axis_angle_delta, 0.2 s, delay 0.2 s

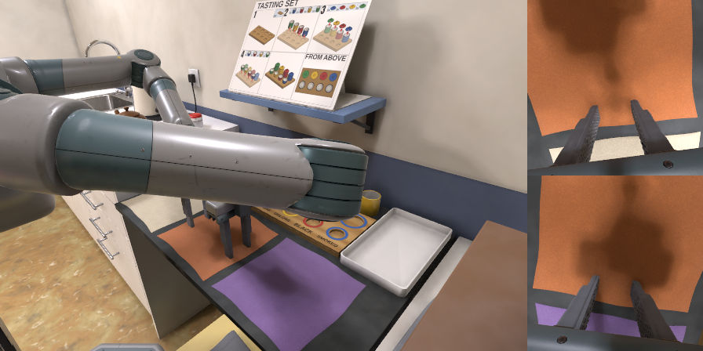R 456 -211 793, 0 0 -100, 100 1 0, 50. L 457 -18 794, 0 0 -100, -100 0 0, 50. Base. Camera 83 -745 1331, 59 67 -45, 73 -68 -4

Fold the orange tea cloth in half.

right position: 0.0 0.0 -0.2; gripper: 4.4
left position: 0.0 0.0 -0.3; rotation: -0.65 0.76 0.00 0.5; gripper: 4.7
base: 0.0 0.0 0.0
